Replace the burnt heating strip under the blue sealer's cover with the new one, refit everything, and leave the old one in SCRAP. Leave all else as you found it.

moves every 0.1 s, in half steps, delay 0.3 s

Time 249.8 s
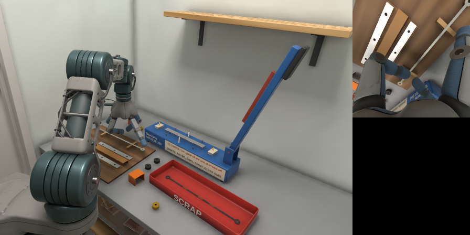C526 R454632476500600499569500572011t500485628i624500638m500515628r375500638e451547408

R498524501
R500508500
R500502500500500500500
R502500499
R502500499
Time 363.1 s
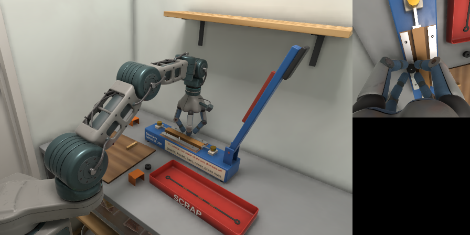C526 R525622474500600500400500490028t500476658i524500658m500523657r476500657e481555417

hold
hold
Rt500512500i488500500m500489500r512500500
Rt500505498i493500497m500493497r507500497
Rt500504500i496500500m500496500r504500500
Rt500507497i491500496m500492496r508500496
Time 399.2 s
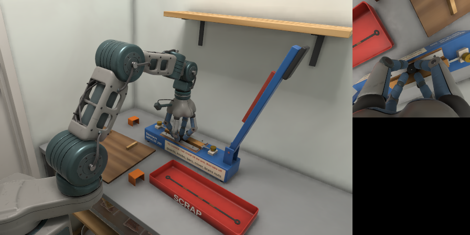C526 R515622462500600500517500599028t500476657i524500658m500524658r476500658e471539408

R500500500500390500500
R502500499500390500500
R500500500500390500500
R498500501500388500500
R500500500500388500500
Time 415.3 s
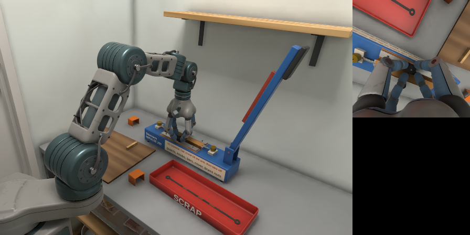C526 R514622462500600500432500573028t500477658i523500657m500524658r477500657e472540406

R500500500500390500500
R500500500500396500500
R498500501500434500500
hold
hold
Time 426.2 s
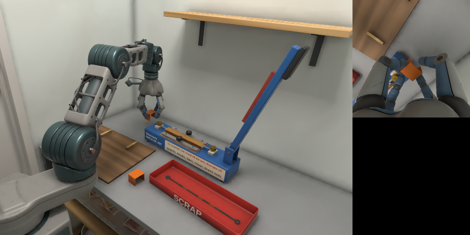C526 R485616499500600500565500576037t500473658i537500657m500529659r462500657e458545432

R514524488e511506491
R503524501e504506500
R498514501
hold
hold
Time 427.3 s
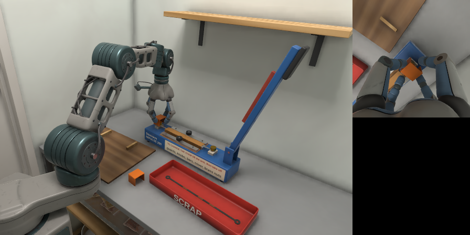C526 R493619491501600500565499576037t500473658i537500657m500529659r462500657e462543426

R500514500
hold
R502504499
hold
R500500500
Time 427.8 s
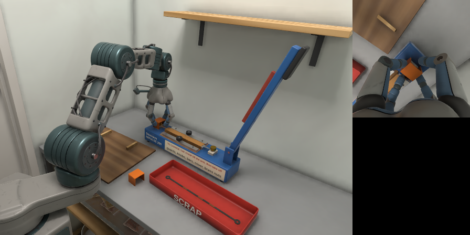C526 R493622491501600501565499576037t500473658i537500657m500529659r462500657e462544426

Rt500501500m500498499
Rt500501500m500499500
Rt500499500i501500500m500501500r499500500
Rt500497500i504500500m500502500r496500500
R500500500t500496499i505500500m500504499r495500500
Ri501500500r499500500
Rt500495499i496500500m500505499r504500500
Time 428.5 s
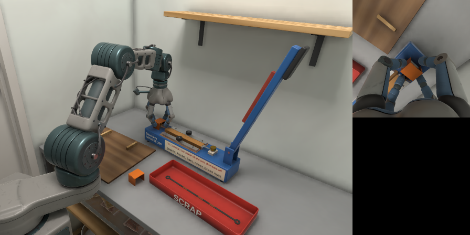C526 R493623490501600501565499576042t500470658i538500657m500532659r461500657e462544426

Rt500496500i494500500m500503499r506500500
R500498500i496500500m500501499
R500488500
R500478500m500499500
R500472500
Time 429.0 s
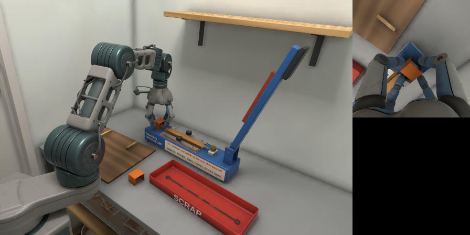C526 R493622490501600501565499576053t500464658i536500657m500537658r464500657e462544426

R500474500
R500484500
hold
hold
hold
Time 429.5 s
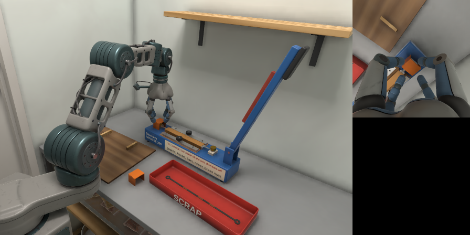C526 R493617490501600501565498576052t500464658i536500657m500536658r465500657e461543425

Rt500512500i489500500m500488500r512500500
hold
Rt500513500i489500500m500487500r512500500
Rt500506500i489500500m500494500r507500500
Rt500506500i496500500m500494500r505500500
Ri495500500m500495500r505500500
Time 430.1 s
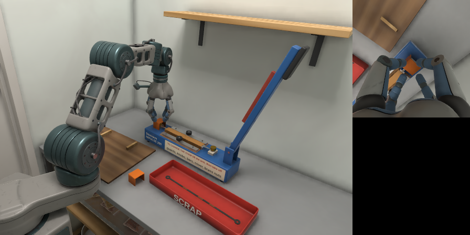C526 R493617491501600501565499576032t500475658i527500657m500526658r474500658e461543425

Rt500505498i495500498m500493497r506500498
Rt500512494i483500491m500482491r517500491
R500502500t500499500i499500500m500499500r501500500
R501508502499498503500t500496502m500504503
R501514502m500506503
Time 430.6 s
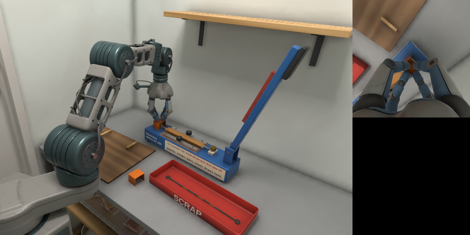C526 R493617490501600501565499576013t500484657i517500656m500516656r484500656e461543425

R503518501r497500502
R502522499i501500501
R500530500m500502501
R501534502t500499501i501500501r498500501
R501534502m500503501
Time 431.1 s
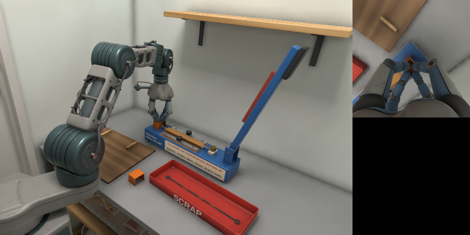C526 R493618491500600501564499577013t500483657i517500657m500516657r484500657e462543426

Rr497500501
Ri502500502m500503502r497500502
Rt500498502
R503530501t500484502i517500502m500518502r482500502
R503524501t500473501i528500501m500529501r471500501
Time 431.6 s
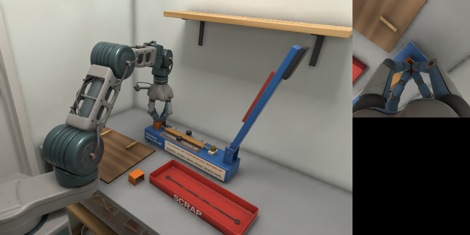C526 R493618491500600501564499577013t500483657i516500657m500516657r484500657e462544426

R503510501t500469501i531500500m500533500r467500500
R499490498t500470502i514500499m500526501r483500500
R495472487t500491501i500500499m500503500r500500499
R491468459499500498500t500506500i495500500m500493500r507500500
R488484433496502498500t500510501
R485504417m500495500
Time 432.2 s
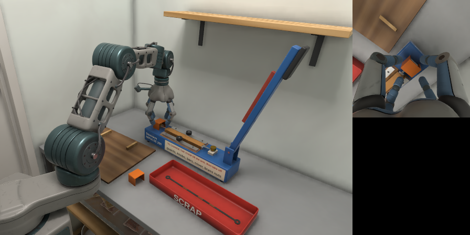C526 R493618491500600500564500577075t500452657i543500657m500546657r456500657e462543425

R481518410498502497500t500503500i499500500
R479524406
R479524406496502498500
R481524405
R482524407495502498500
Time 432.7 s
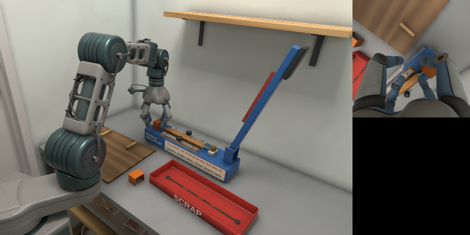C526 R489617471503600499565499576057t500462658i538500657m500538657r462500657e457533406

R479526406e489488428
R480526408496500498500e491490427
R481524405496502498500
R480524408496502498500
R481524414
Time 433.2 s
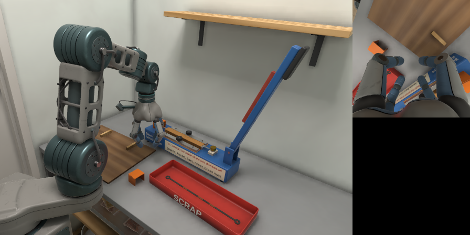C526 R483624445505600496566499575056t500462657i538500657m500538657r462500657e453528386

R485520426497502499500
R489514444
R491508468
hold
R499500498
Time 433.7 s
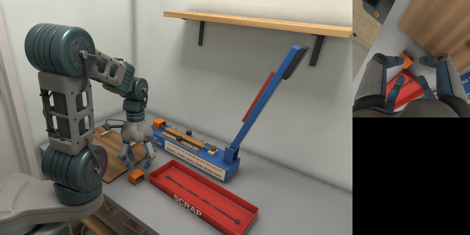C526 R479630423507600495567499574056t500462657i538500657m500538657r462500657e449527370

hold
hold
R498510501
R498520501e513500511
R499526503499500498500e517502513
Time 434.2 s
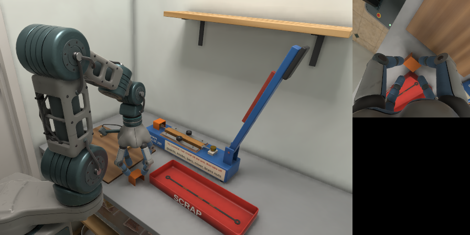C526 R478631420507600494567500574056t500462657i538500657m500538657r462500657e449527369

R500526500e515502514
R498526501e512502514
R498522501
R500512500
hold
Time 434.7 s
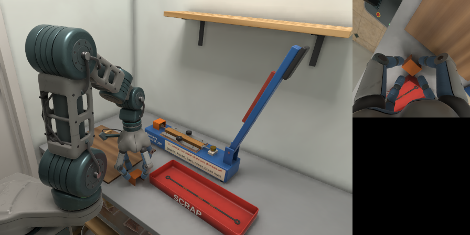C526 R478637420508599493567500574056t500462657i538500657m500538657r462500657e452527372

hold
Rt500510500m500489500
Rt500511500
Rt500509500m500491500
Rt500505500m500495500
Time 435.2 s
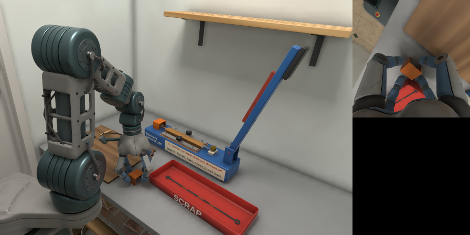C526 R478639420508600494567500574055t500463657i538500657m500537657r462500657e453528373

Rt500506499m500492499
Rt500508498m500488498
Rt500510497m500485497
Rt500512496m500483495
Rt500513495m500481493
Rt500515494m500480491
hold
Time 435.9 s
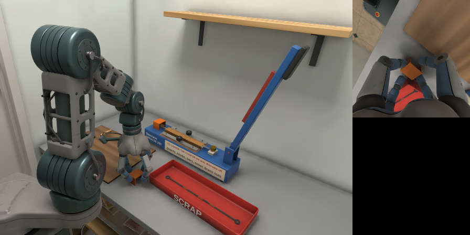C526 R478638421508600494567499574038t500472659i538500657m500529660r462500657e453528373

hold
R502484499
R505464502
R528448512
R553442520
R576454528498498501500
R590468534
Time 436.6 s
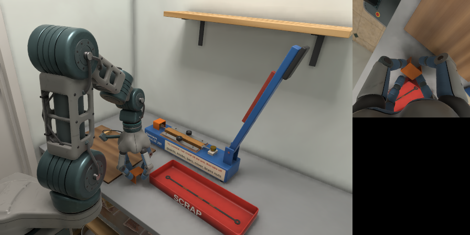C526 R479633421508600494567499574037t500473658i538500657m500529659r462500657e452527370

R597476537500498500500
R597476537
R598474534
R597476537501498497500
R595476538
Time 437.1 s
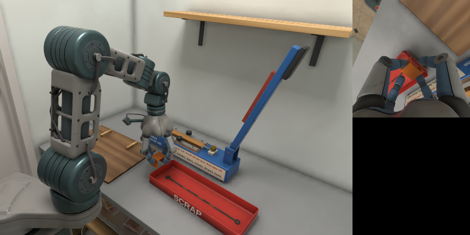C526 R501623429506600493566501575037t500473658i538500657m500529659r462500657e460530381

R597476537
R597476537
R596476535501498497500
R591482535
R583492533
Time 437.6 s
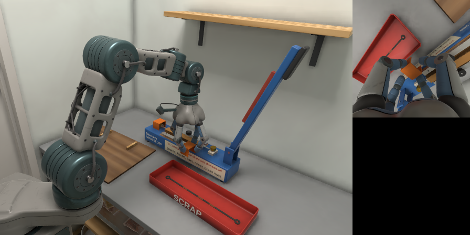C526 R527616439507600494565500576037t500473658i538500657m500529659r462500657e474537396

R551512521
R517528509
R502522499
R500512500
hold
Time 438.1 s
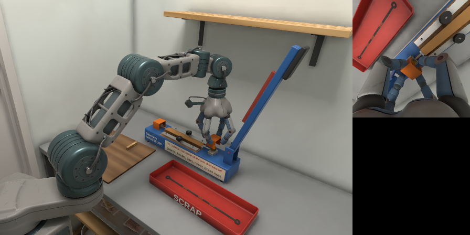C526 R546615446507600494565500576037t500473658i538500657m500529659r462500657e484548409

hold
hold
hold
R497504499502498499500e503502485
R496510498503496498500
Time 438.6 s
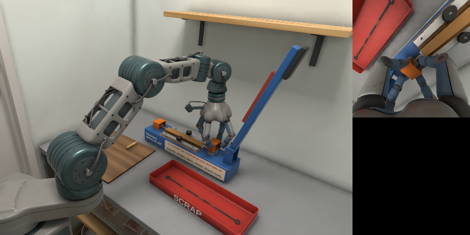C526 R547617446508600494565499576037t500473658i538500657m500529659r462500657e484548408

R498512497
R498512501
R499516503
R502514499
R502508499
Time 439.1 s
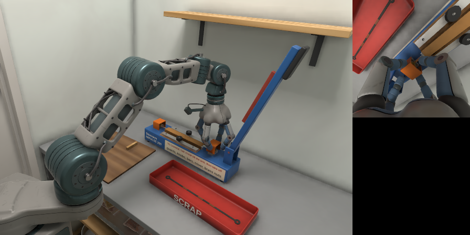C526 R546619445509599496563498577037t500473658i538500657m500529659r462500657e484548405

hold
hold
hold
Rt500501500m500498499
Rt500499500m500499500
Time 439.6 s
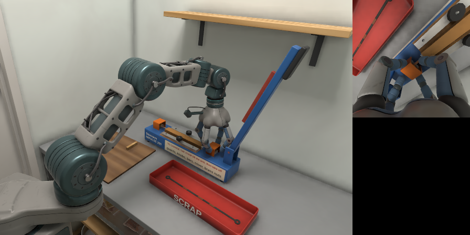C526 R546622446509600496563498577037t500473658i538500657m500529659r462500657e485549404

Rt500498500i502500500m500502500r498500500
Rt500497499i505500500m500503499r495500500
Rt500496499i504500500m500504499r496500500
Rt500497500i499500500r501500500
Rt500495500i495500500m500505499r505500500
Ri494500500m500503499r506500500
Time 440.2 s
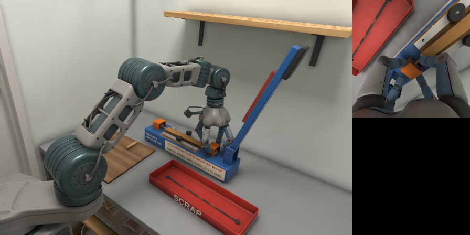C526 R546622446509600496563498577044t500469658i541500657m500532659r460500657e485549404

R500494500t500498499m500501499
R500484500
R500478500
R498476501m500499500
R498482501
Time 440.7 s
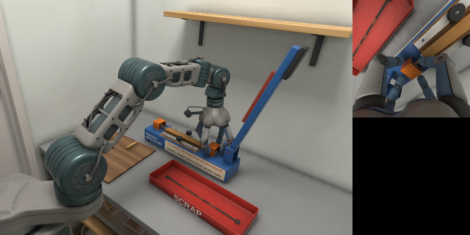C526 R546621446509600496563498577053t500464658i536500657m500536658r464500657e485548404

R499490498
hold
R500500500
hold
Rt500511500i489500500m500487499r511500500
